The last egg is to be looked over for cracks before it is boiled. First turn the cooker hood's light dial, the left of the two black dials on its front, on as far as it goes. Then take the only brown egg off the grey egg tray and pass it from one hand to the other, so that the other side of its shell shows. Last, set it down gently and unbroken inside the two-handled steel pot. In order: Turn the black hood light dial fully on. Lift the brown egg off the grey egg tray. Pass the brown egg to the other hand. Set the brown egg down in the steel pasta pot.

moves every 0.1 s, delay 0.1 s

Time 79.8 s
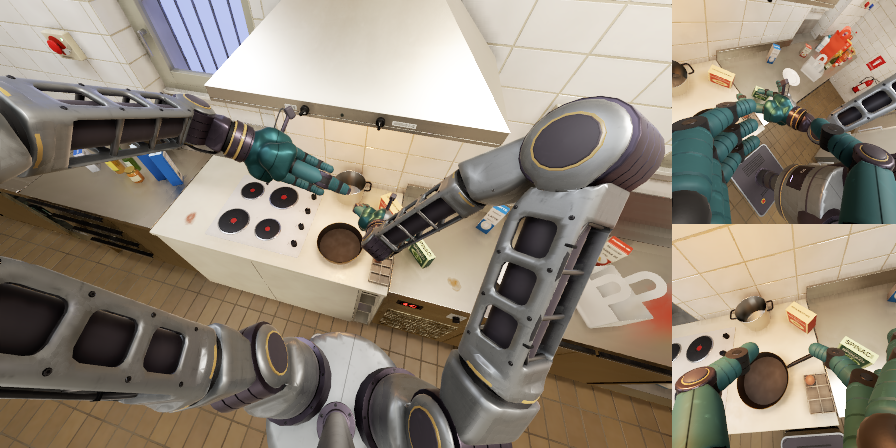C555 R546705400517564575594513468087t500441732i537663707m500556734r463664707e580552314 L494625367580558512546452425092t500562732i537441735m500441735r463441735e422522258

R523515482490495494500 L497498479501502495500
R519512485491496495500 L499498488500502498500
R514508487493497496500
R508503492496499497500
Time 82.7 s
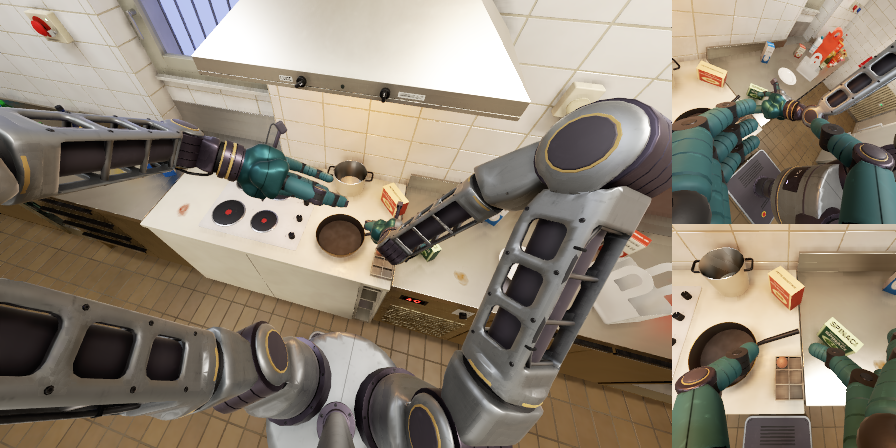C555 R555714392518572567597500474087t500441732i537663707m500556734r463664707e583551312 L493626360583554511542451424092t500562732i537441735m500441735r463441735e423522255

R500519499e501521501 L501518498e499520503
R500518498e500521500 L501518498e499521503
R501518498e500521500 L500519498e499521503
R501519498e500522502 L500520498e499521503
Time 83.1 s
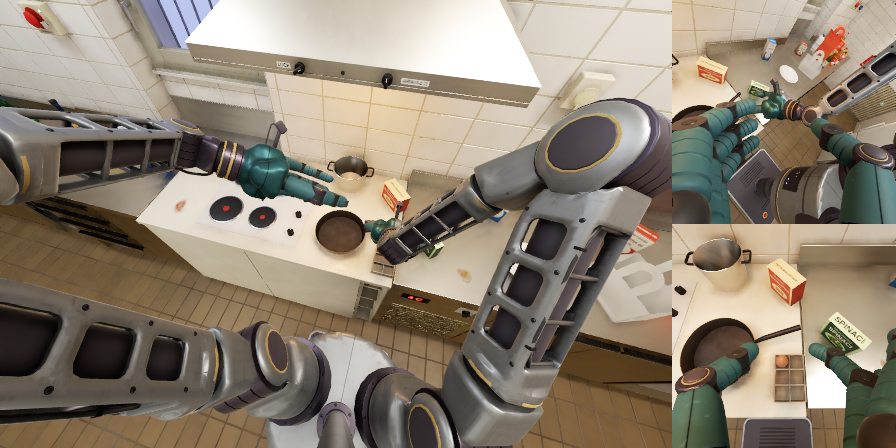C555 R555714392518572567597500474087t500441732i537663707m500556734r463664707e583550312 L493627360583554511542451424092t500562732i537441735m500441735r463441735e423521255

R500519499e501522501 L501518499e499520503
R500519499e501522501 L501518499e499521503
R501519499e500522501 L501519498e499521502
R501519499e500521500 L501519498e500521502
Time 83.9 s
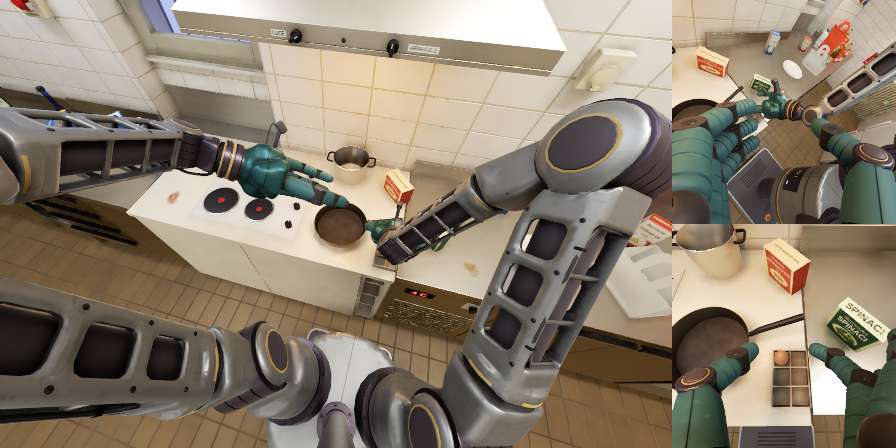C555 R555714392518572567597500474087t500441732i537663707m500556734r463664707e583550312 L493626360583554511542451424092t500562732i537441735m500441735r463441735e423521255

R501518499e500521501 L500518498e499520502
R501517498e500520500 L500517498e499520502
R501515498e500518497 L501515498e500520501
R500510499e500514496 L501510498e500518500
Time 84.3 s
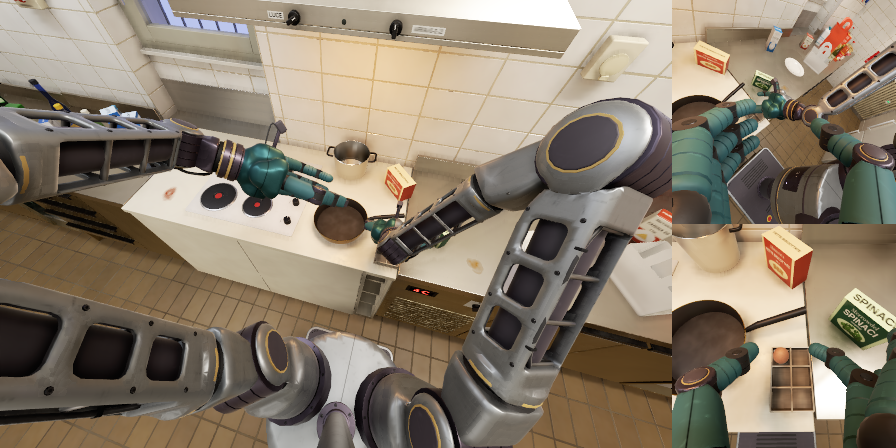C556 R555713392518572567597500474087t500441732i537663707m500556734r463664707e583549311 L493625360583554511542451424092t500562732i537441735m500441735r463441735e424521254

R500505499e500509498 L501505498e500510501
Re500504501
hold
hold
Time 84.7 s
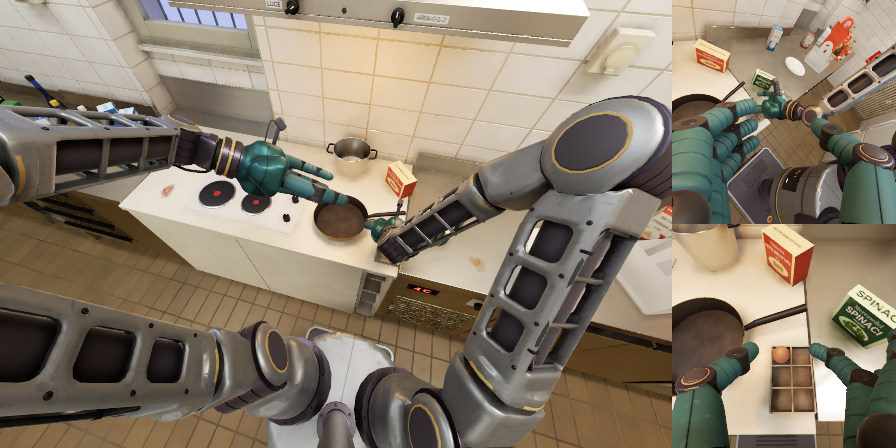C555 R555712392518572567597500474087t500441732i537663707m500556734r463664707e583550310 L493624360583554511542451424092t500562732i537441735m500441735r463441735e424522254

hold
hold
R500511501t500504500m500496500
R498523503t500510500m500491500
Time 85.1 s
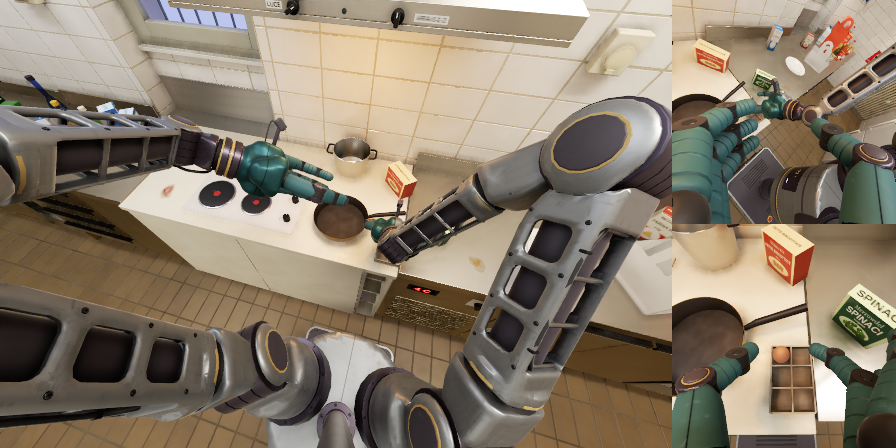C555 R555714393518572567597500474086t500441732i537664707m500556734r463664707e583551312 L493625360583554511542451424092t500562732i537441735m500441735r463441735e424522254

R498530504t500512500m500488500
R498529504t500512500m500488500
R499526502t500512500m500488500
R500522501t500512500m500488500
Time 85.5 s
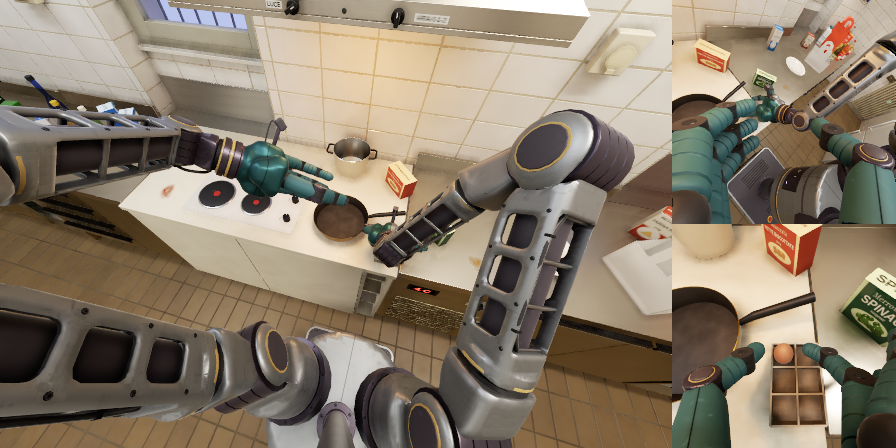C556 R554727395518572567597500474058t500455732i537664707m500541734r463664707e582563323 L493625360583554511542451424092t500562732i537441735m500441735r463441735e424522253

R501517500t500512500m500488500
R501513500t500512500m500488500
R501506499t500501500m500499500
R501501499t500502499i500497503m500496499r500498502
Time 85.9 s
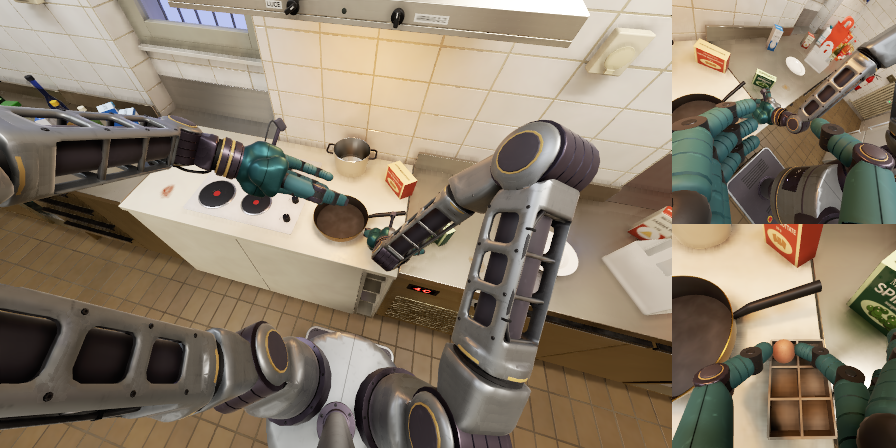C555 R554733396518572567597500474036t500467732i537664707m500530735r463664707e582569328 L493625360583554511542451424092t500562732i537441735m500441735r463441735e424522254

R501500499500499501500t500504498i500491507m500492497r500493506
Rt500506498i500490508m500490497r500489509
Ri500490508r500489509
Rt500507498i500490507m500490497r500490508
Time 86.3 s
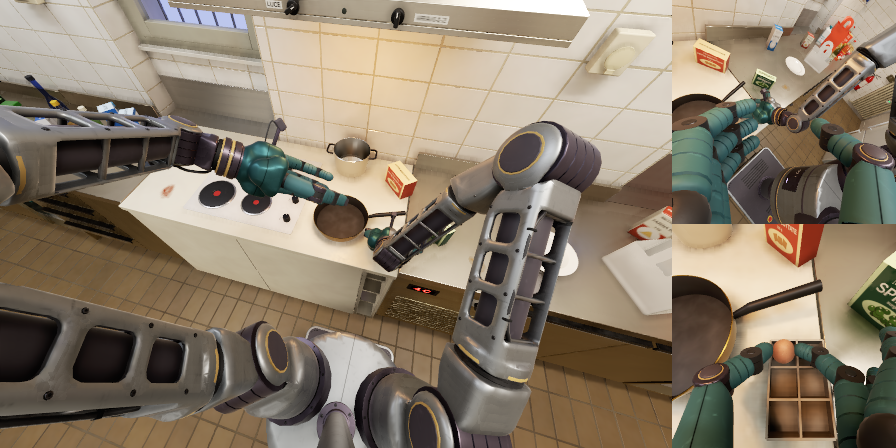C555 R554733396517572567597500475034t500467731i537654715m500529734r463654715e583569328 L493625360583554511542451424092t500562732i537441735m500441735r463441735e424522254

Ri500489507r500490507
Ri500489507r500489507
Ri500489507r500491506
Ri500489506r500490506
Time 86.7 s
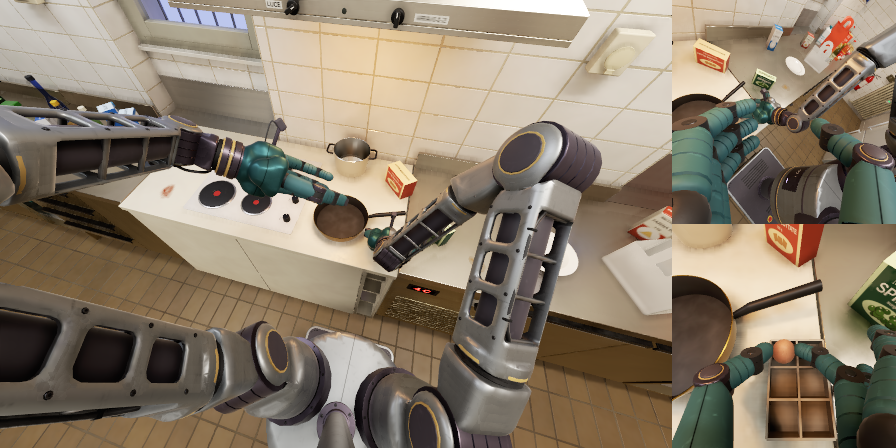C555 R554733396517572567597500475034t500467731i537640724m500529734r463642724e584569328 L493625360583554511542451424092t500562732i537441735m500441735r463441735e424522254

Ri500489506r500491505
Ri500489505r500495503
Ri500491504r500496502
Rr500496502
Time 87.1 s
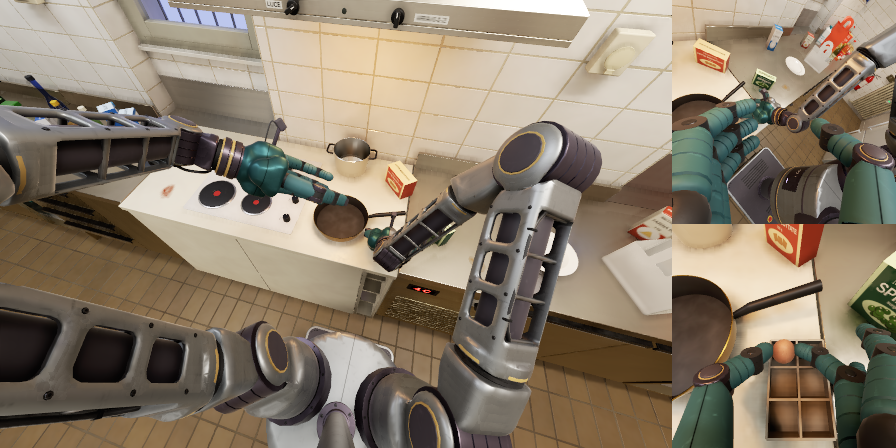C555 R554733396517572567597500475034t500467731i537626731m500529734r463634729e584569328 L493625360583554511542451424092t500562732i537441735m500441735r463441735e424522254

hold
hold
R500498498r500497501
R500496498
R500493499
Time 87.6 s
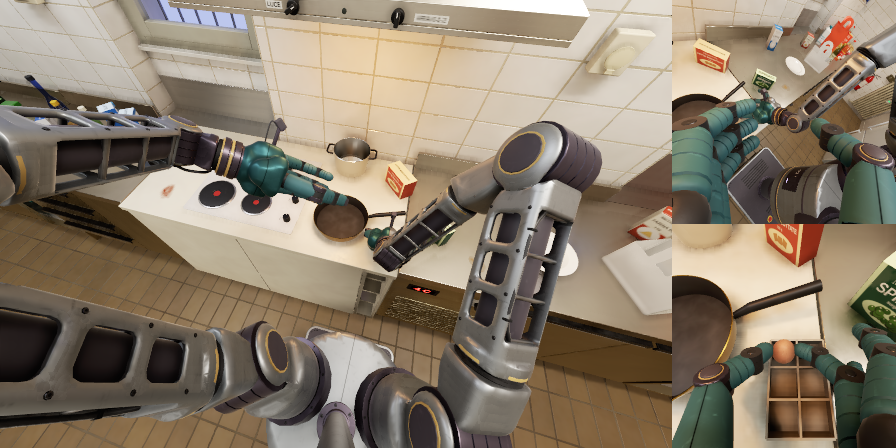C555 R554733395517572567597500475034t500467731i537624731m500529734r463628731e584569327 L493625360583554511542451424092t500562732i537441735m500441735r463441735e424522254

R501490499i500500501r500497501
R501481499
R501471499
R500460498499501503500
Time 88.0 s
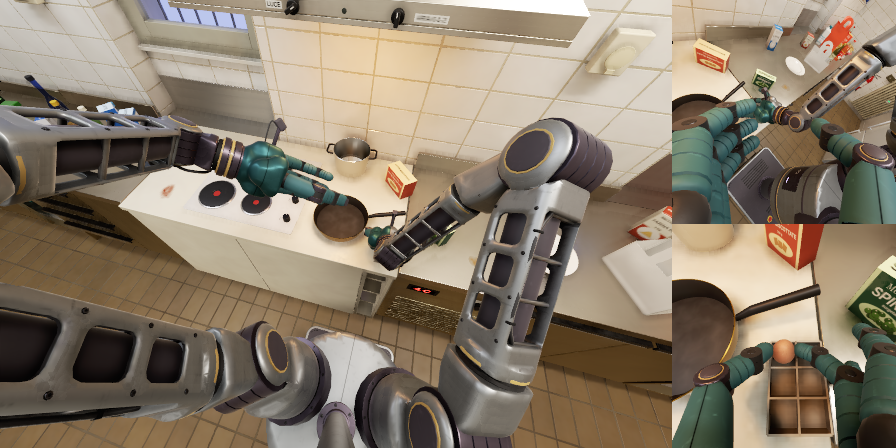C556 R554727395517572568597501475034t500467731i537625732m500529734r463625732e584562322 L493625360583554511542451424092t500562732i537441735m500441735r463441735e424522254

R500454497498502508500
R500458496497502513500
R501466495497502517500
R501471496497502518500
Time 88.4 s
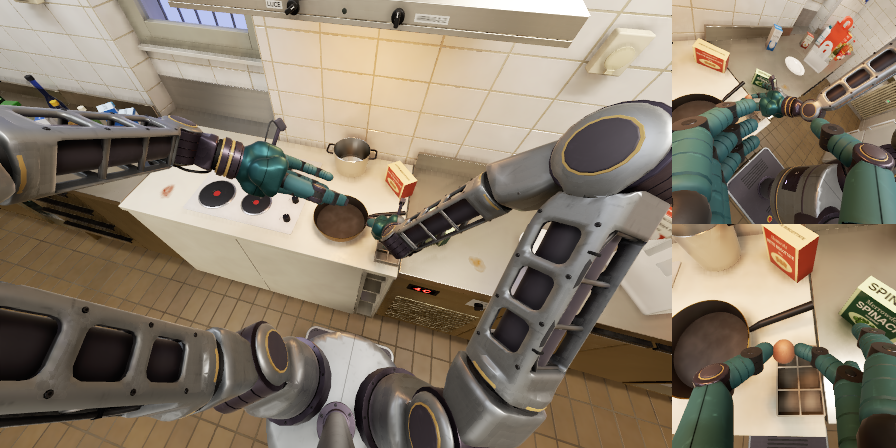C555 R553710394509576565595513472034t500467731i537625732m500529734r463625732e591546302 L493625360584554511542451424092t500562732i537441735m500441735r463441735e424522254

R500473496497502518500
R500473495497502519500
R500473494497502519500
R500474494497501519500
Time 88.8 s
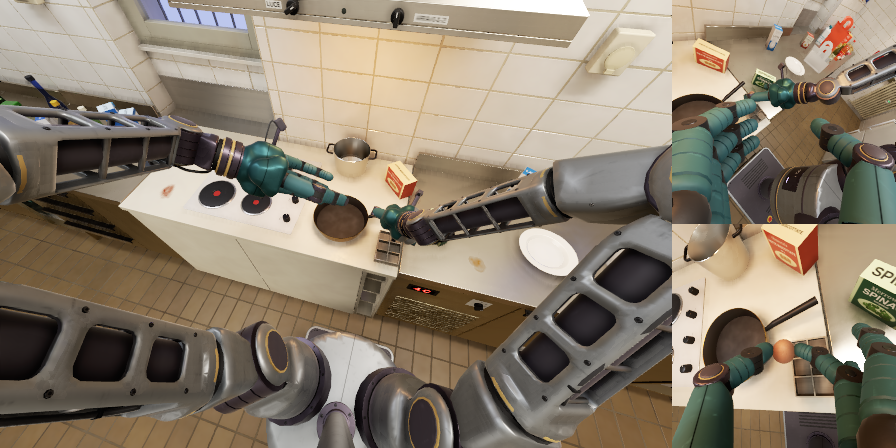C555 R552699392490579560587537466034t500467731i537625732m500529734r463625732e601540284 L493625360583554511542451424092t500562732i537441735m500441735r463441735e424522254

R500475495497501519500
R501477496497501517500 L500499499
R500480496498501515500
R499481496498501514500
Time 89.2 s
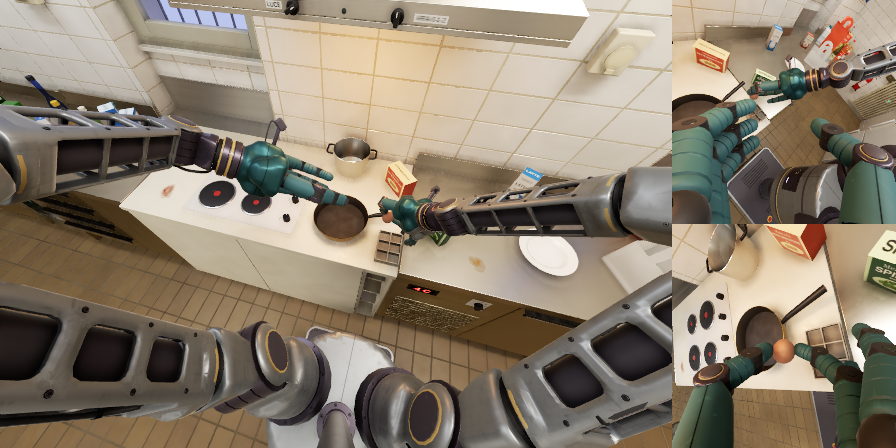C555 R551688390470577556572557460034t500467731i537625732m500529734r463625732e610540272 L493625360583554511542451424092t500562732i537441735m500441735r463441735e423522254

R500480496498502515500
R500480496498502516500
R499480496498501517500e528515484 L504500501
R499479496498501518500e526515486 L509501504
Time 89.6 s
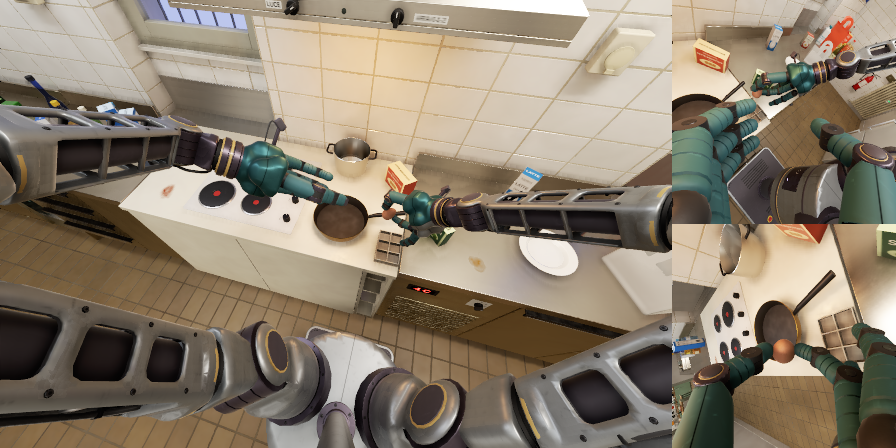C555 R550680388456572554557569455034t500467731i537625732m500529734r463625732e618542264 L493625361583554511542451424092t500562732i537441735m500441735r463441735e423522255

R498478495498502519500e526516487 L512503506
R498478495498502520500e525516489 L513503508
R498479495498502520500e524517491 L515504509
R498480495498502520500 L517504510
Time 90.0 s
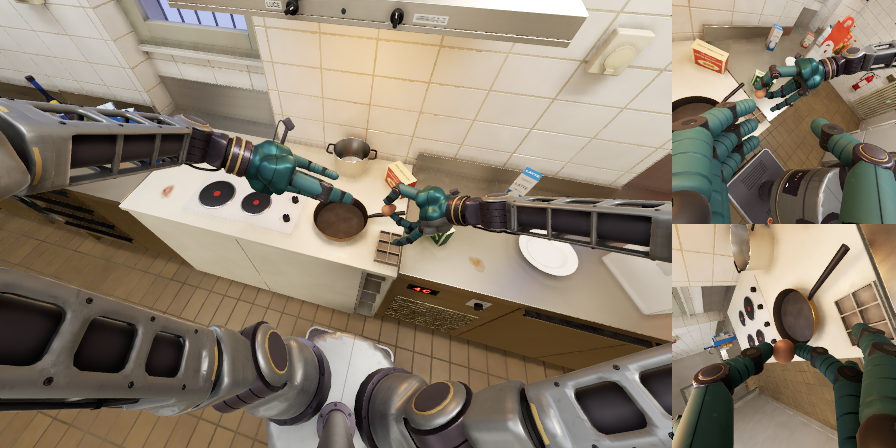C555 R548671386440560552535579449034t500467731i537625732m500529734r463625732e625546259 L499627365583554510542450424092t500562732i537441735m500441735r463441735e421522261

R498481494498502520500 L518504510
R497481494497502520500 L519505510
R497482494497502520500 L518505510
R496482494498502519500 L516505509
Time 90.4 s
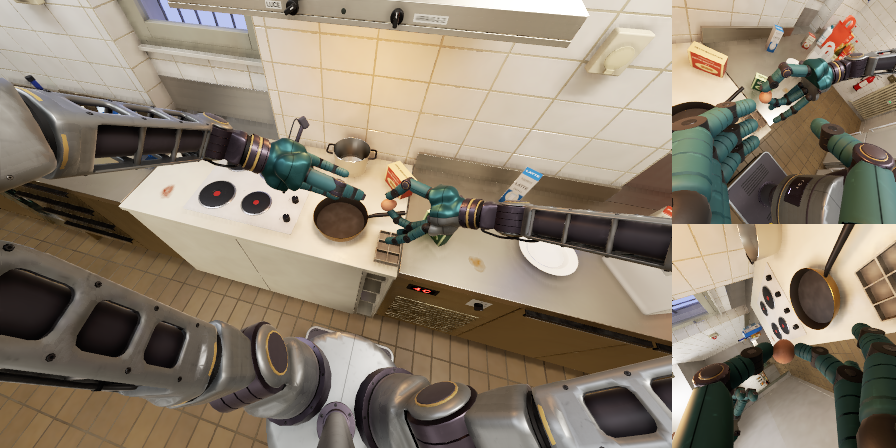C555 R547662383427545552510582443034t500467731i537625732m500529734r463625732e632552256 L507630370583555510542450424092t500562732i537441735m500441735r463441735e419523268

R496482493498502519500 L515503508
R496482492498503520500 L514503508
R496484493497503519500 L512503507
R496484494498502518500e523527499 L511503506501499499500
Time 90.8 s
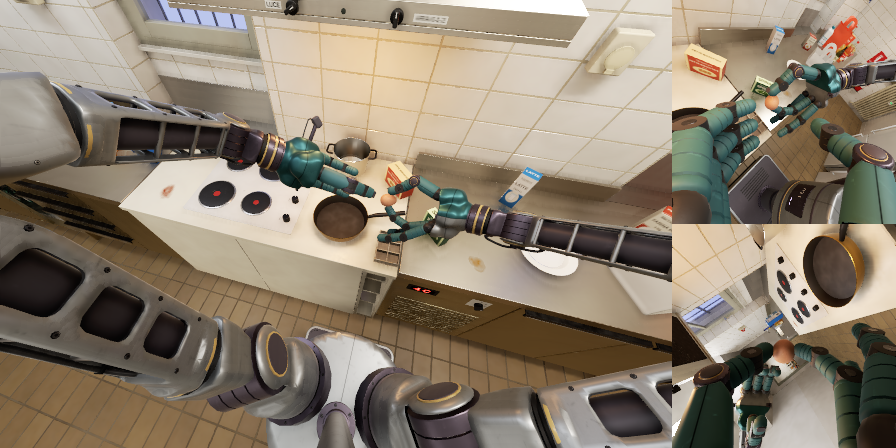C555 R545656381420529553488579439034t500467731i537625732m500529734r463625732e639558253 L513632374583555510542450424092t500562732i537441735m500441735r463441735e418524275

R495485494498501516500e522526499 L510502506
R496487494498501514500e518523499 L509501505
R497489495499501512500e514519501 L508501504
R497492496499501510500 L506501504
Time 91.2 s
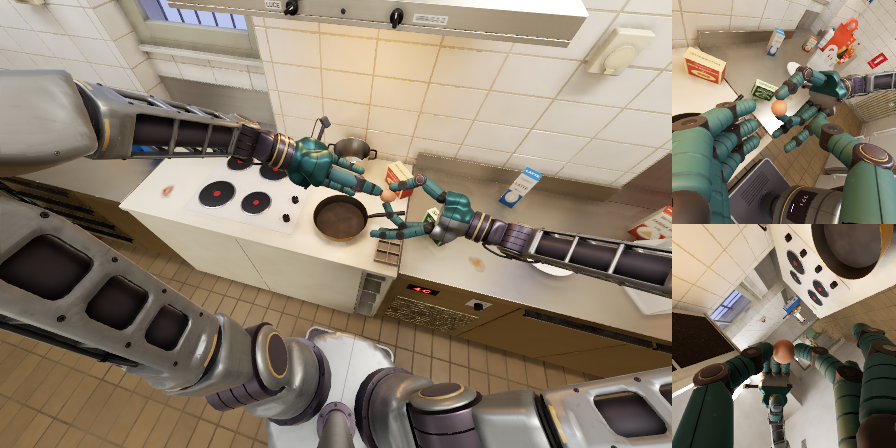C555 R543649379417513554470571437034t500467731i537625732m500529734r463625732e645565252 L518634376583554510542450424092t500562732i537441735m500441735r463441735e417525279

R498495498500501506500 L503500502
R498497498
hold
R499498498
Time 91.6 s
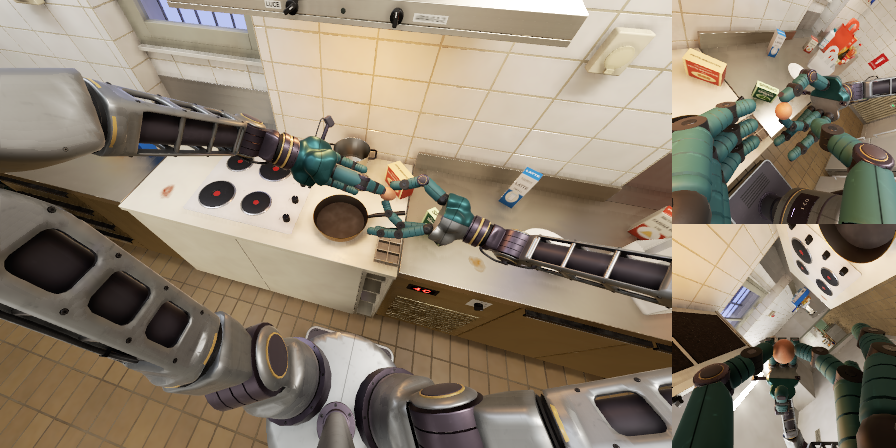C555 R543648378417508555464568437034t500467731i537625732m500529734r463625732e647568252 L519634378583554511542451424092t500562732i537441735m500441735r463441735e417525280

hold
L500499499
hold
R498499499
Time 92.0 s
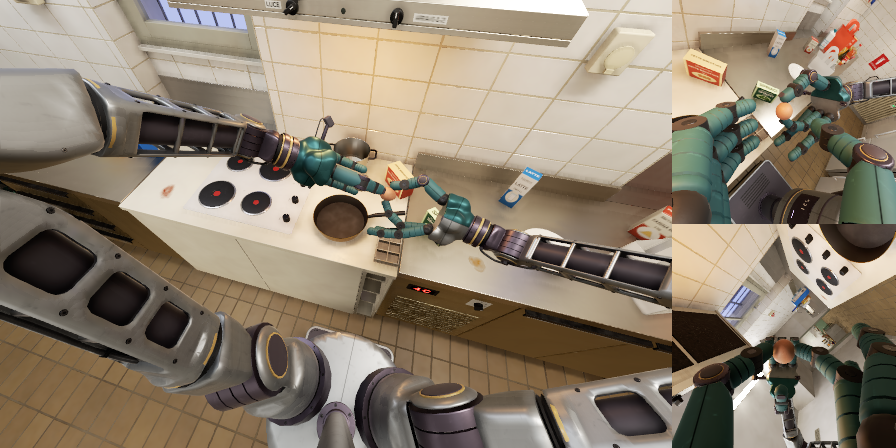C555 R543648378417507555464568437034t500467731i537625732m500529734r463625732e647568252 L519634378583554511542451424092t500562732i537441735m500441735r463441735e417525280

hold
R498498499
R499498499
hold
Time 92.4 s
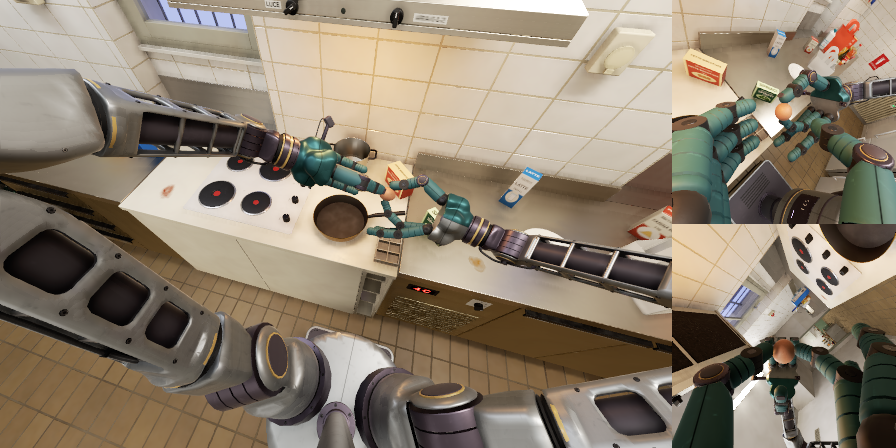C555 R542648378417508555464569437034t500467731i537625732m500529734r463625732e647568252 L520634378583554511542451424092t500562732i537441735m500441735r463441735e417525280

L502501499t500495500i500505500m500505500r500505500
L510508499t500490500i500510500m500510500r500510500
L517514500t500488500i500512500m500512500r500512500
L521516501t500488500i500512500m500512500r500512500
L520515501t500488500i500513500m500513500r500513500
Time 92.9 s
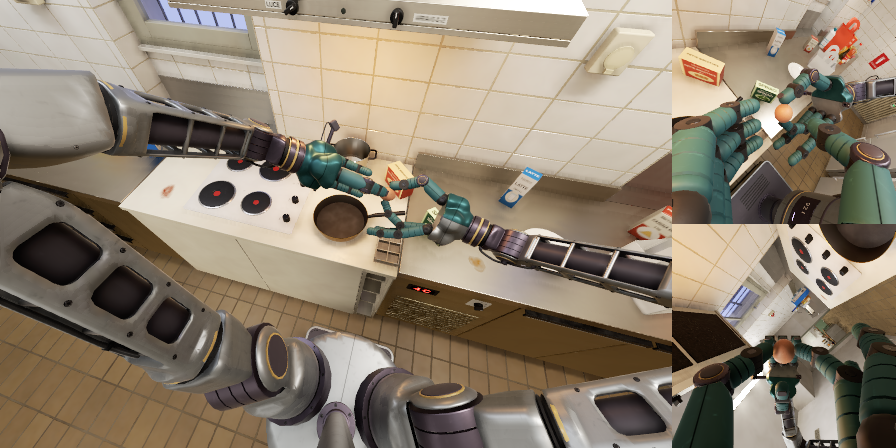C555 R543648378417508555464568437034t500467731i537625732m500529734r463625732e647568252 L525639378583554510541450424073t500552732i537451735m500451735r463451735e417527287

L518512500t500488500i500513500m500513500r500513500
L515509500t500487500i500513500m500513500r500513500
L511507500t500487500i500511500m500511500r500511500
L507504500t500494500i500506500m500506500r500506500
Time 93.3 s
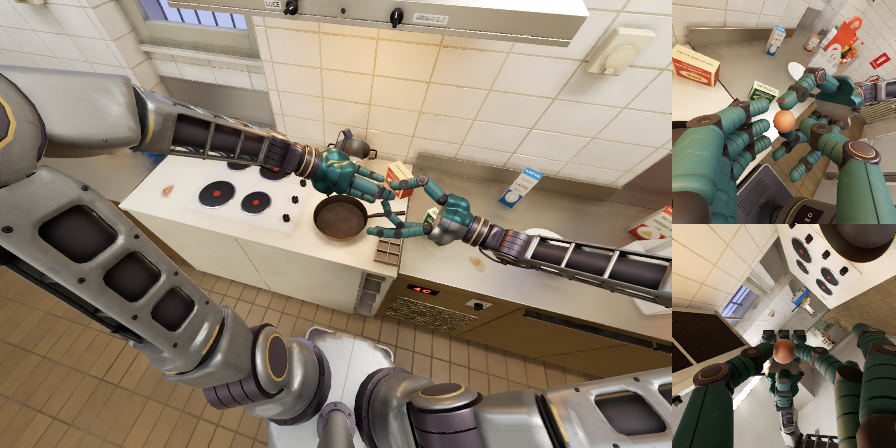C555 R542648378417508555464569437034t500467731i537625732m500529734r463625732e647568252 L533645379583554510541450424043t500538732i537467735m500467735r463467735e417529294

L503501499t500494500i500503500m500504500r500503500
Lt500498499i500501499m500502499r500501499
Lt500495498i500502499m500504499r500502499
L500499499t500493497i500503499m500505498r500503499
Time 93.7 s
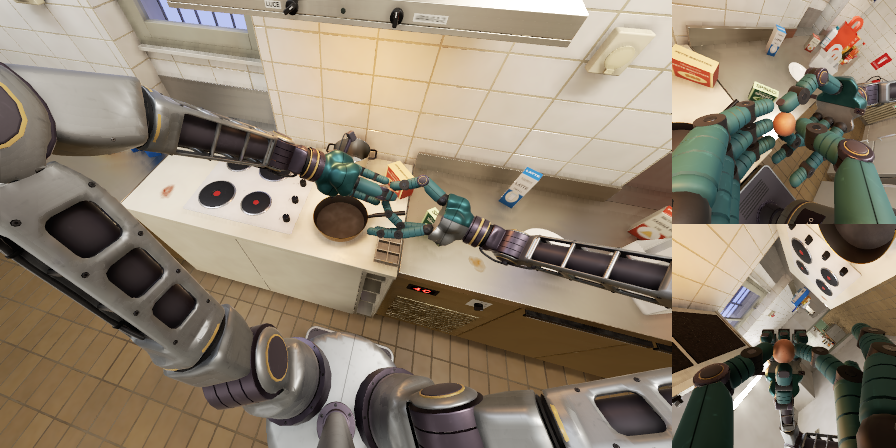C555 R543648378417508555464568437034t500467731i537625732m500529734r463625732e647568252 L534646379583554511542451424037t500534732i537472734m500469735r463472734e417529295

hold
Lm500506498
hold
Lm500507498
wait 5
Rt500503499m500495498
Rt500501500m500499500
Rt500499500m500501500
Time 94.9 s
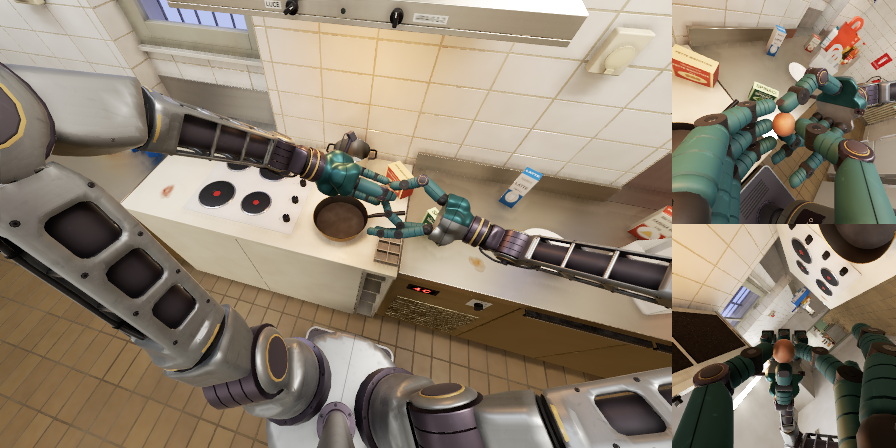C555 R543648378417508555464568437034t500467731i537625732m500530734r463625732e647568252 L534646379583554511542451424036t500533731i537474734m500469735r463474734e417529295

Rt500498500m500501500
Rt500497500m500502500
Rt500497500m500502500
Rt500491500i500516491m500510500r500516492
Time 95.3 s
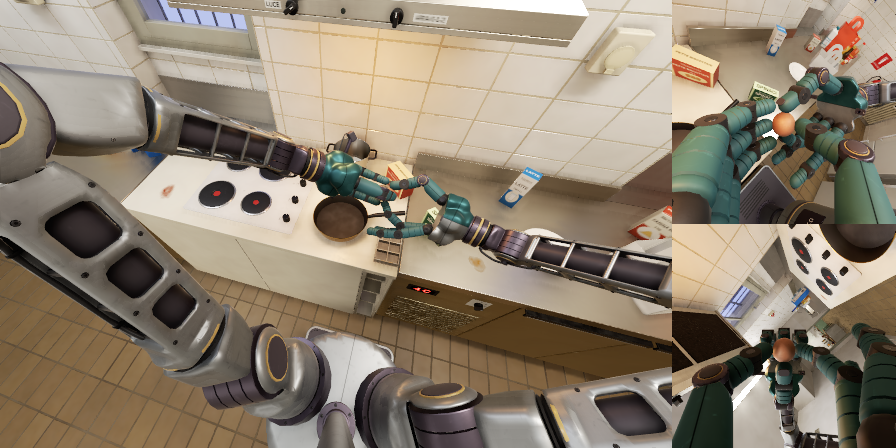C555 R542648378417508555464569437040t500464732i537625732m500533734r463625732e647568252 L534646379583554511542451424036t500533731i537474734m500468735r463474734e417529295

Rt500486500i500522488m500515500r500522488
Rt500482500i500526484m500518500r500522487
Rt500482500i500520486m500517500r500521485
Ri500517487r500517487
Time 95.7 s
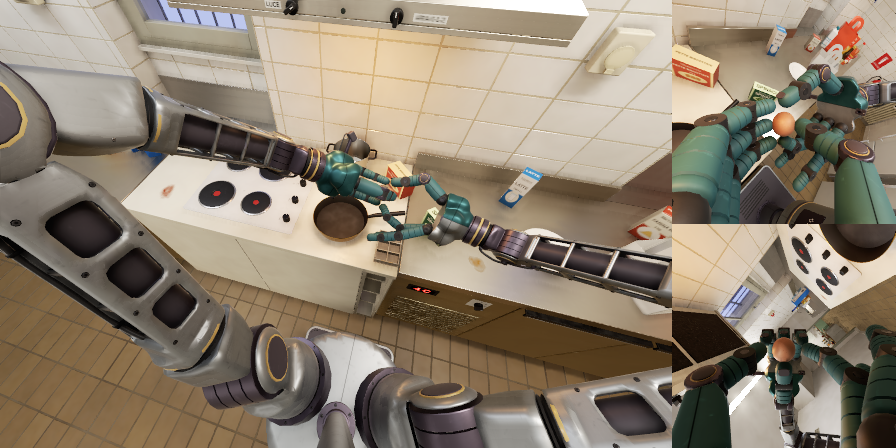C555 R542648378417508555464568437076t500447732i537652716m500552735r463651717e647568252 L534646379583554511542451424036t500533731i537474734m500468735r463474734e417529295

Ri500511491r500512490
Ri500507495r500506495
Rr500503497
Ri500501499
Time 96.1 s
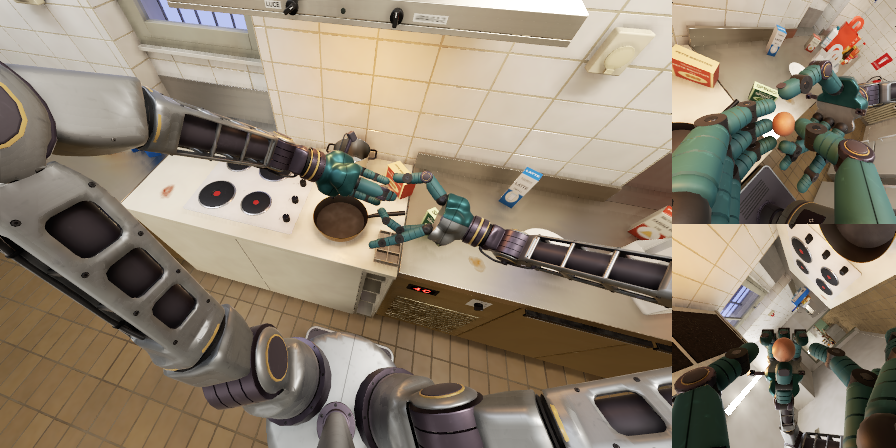C555 R542648378417508555464569437088t500440732i537664707m500557734r463663708e647568252 L534646379583554511542451424036t500533731i537474734m500468735r463474734e417529295

Rr500501499
R503498496
R511497491
R521497484
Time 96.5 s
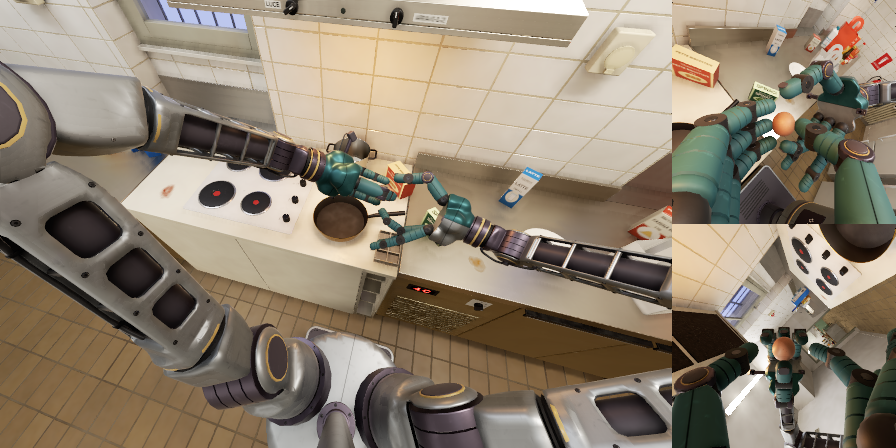C556 R545648377417508555464568437089t500440732i537664707m500557734r463664706e646566250 L534646379583554511542451424036t500533731i537474734m500468735r463474734e417529295

R529496478
R535494474502499497500 L495496500
R540493473505497493500e488483478 L488492502501500501500
R537493477508496490500 L484492511502500503500
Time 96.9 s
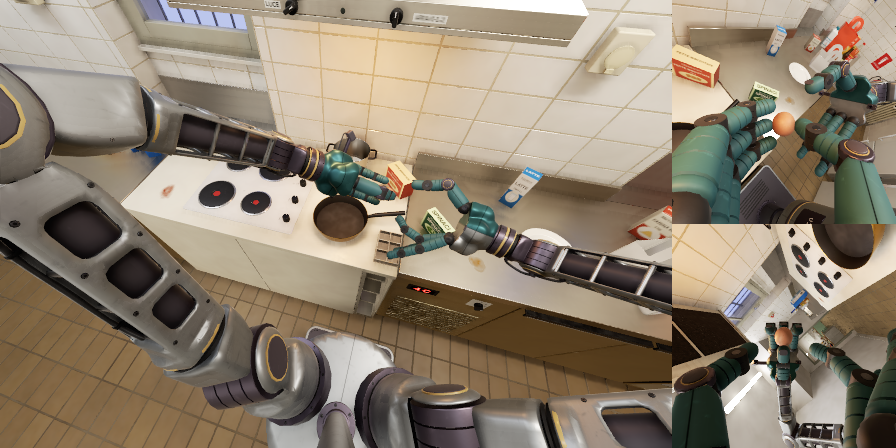C555 R560646367417511555468572438089t500440732i537664707m500557734r463664706e640557240 L532645380583555511542451424036t500533731i537474734m500468735r463474734e417529293

R529493483510496488500 L488498526504501506500
R521494490511495486500 L493505540505502508500
R517494494511495486500 L497509548506501509500
R514494494510495486500 L498510551507500510500
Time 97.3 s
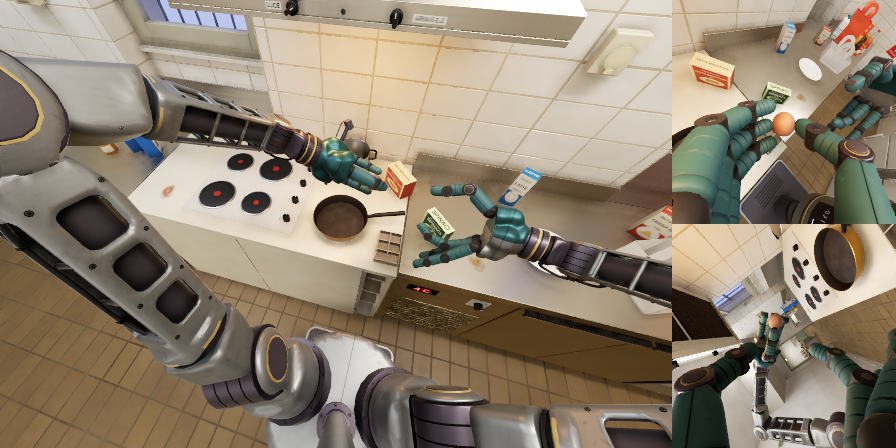C555 R571644361418520553488585449089t500440732i537664707m500557734r463664706e632549235 L528647395577563513545461420036t500533731i537474734m500468735r463474734e417531302

R514493492510496486500 L499509549508500510500t500495500m500508498
R514492491511496486500 L498509548508500510500
R514493492511496486500 L498510549508500510500
R515494493510496486500 L498511549508499510500i500502500m500509498r500502500
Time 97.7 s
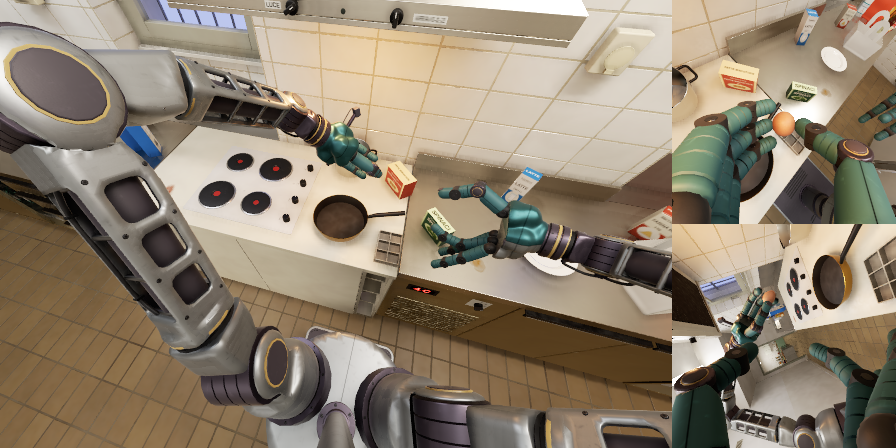C555 R579642358421531553513593466089t500440732i537664707m500557734r463664706e623542232 L527653420566573517547477415036t500533732i537474734m500468735r463474734e422537317

R515494493510496486500 L499511549509499510500
R514493492510495486500 L498512549509499510500t500495498m500508498r500501500
R513493492510495486500 L497512548509499510500i500499500
R514494493510496486500 L497513548509500510500t500497499m500507498r500499500
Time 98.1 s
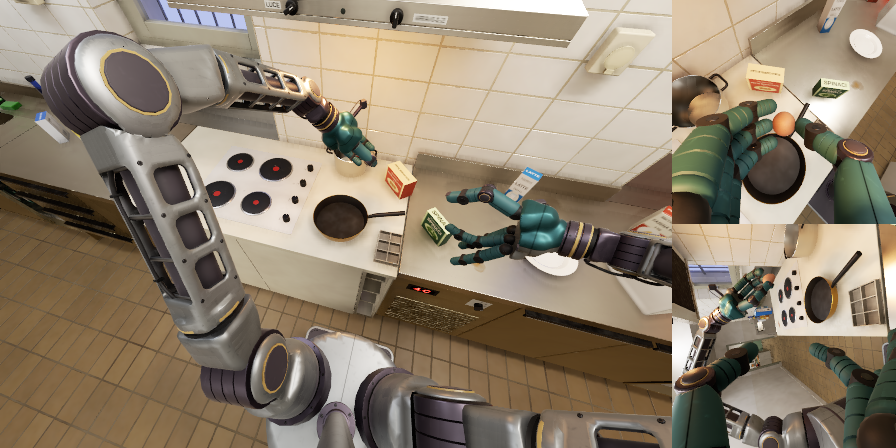C556 R586641355426540554536591482089t500440732i537664707m500557734r463664706e613535231 L526660442555580523548493412036t500533732i537475734m500469735r463476734e431542329

R514494492510496487500 L497514547509500510500
R513494492509496487500 L497515547509499510500
R513494492509497487500 L497515547509499510500t500496499m500508498
R511494493508497488500 L496516547509499510500
